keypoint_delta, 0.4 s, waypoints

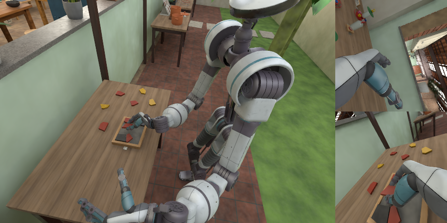R -174 873 781, -82 56 -12, -8 11 99, 19, tips 22 29 153, 23 82 155, 9 55 79. L -162 603 257, -67 -13 73, 74 -27 62, 119, tips 21 13 152, 30 -130 154, 6 -130 154. Base. Camera 949, 6 68 73, 100 -9 0

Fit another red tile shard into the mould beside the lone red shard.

R551508410495501531501499501t502508499i501493498m500500501 L500499500501501499500501499 B500500500
